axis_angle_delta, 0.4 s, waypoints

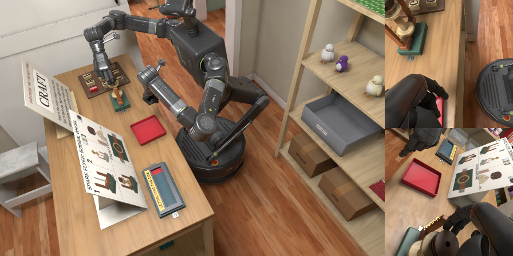R 498 -97 990, -1 -1 -100, 25 97 -1, 50, tips 15 14 124, 24 79 126, 6 79 126, -10 40 66, -21 39 59. L 340 164 948, -39 23 -89, -37 85 38, 52, tips 15 -1 125, 15 -92 126, 6 -44 74, -10 -41 66, -21 -39 59. Base. Camera 631 1116 1852, -27 -60 -75, -87 49 -8

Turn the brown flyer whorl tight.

right position: 0.0 0.2 0.1; rotation: 0.01 0.00 1.00 40.2; gripper: 5.1; thumb: 0.0 0.0 0.0; index: 0.0 0.0 0.0; middle: 0.0 0.0 0.0; little: 0.0 0.0 0.0
left position: 0.0 0.1 0.0; rotation: -0.80 0.60 -0.02 0.1; gripper: 5.2; index: 0.0 0.0 0.0; middle: 0.0 0.0 0.0; little: 0.0 0.0 0.0
base: 0.0 0.0 0.0
